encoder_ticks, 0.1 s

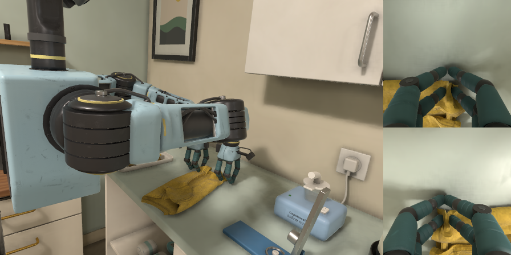R joints 90 1 -107 45 -79 77 29, 590 -35 896, 2 0 -100, -97 -22 -2, 0, tips 18 -9 129, 19 2 128, -19 8 129, -19 -11 130. L joints 93 20 -107 69 98 -75 -119, 559 102 896, 1 -1 -100, 97 23 0, 1, tips 19 9 131, 19 -8 131, -19 -8 130, -19 13 132. Torso joints 694. Base. Camera -47 -575 1288, 62 74 -25, 78 -63 8
3070,2063,835,2557,1151,2928,2383,0,18,-9,129,19,2,128,-19,8,129,-19,-11,130,3102,2277,834,2838,3164,1191,698,1,19,9,131,19,-8,131,-19,-8,130,-19,13,132,694,0,0,2048

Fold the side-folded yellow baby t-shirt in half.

3065,2057,833,2546,1150,2928,2380,0,18,-2,127,19,-8,124,-19,-2,125,-19,2,124,3099,2273,832,2833,3163,1190,697,3,19,10,131,19,-10,131,-19,-13,133,-19,6,130,693,0,0,2048
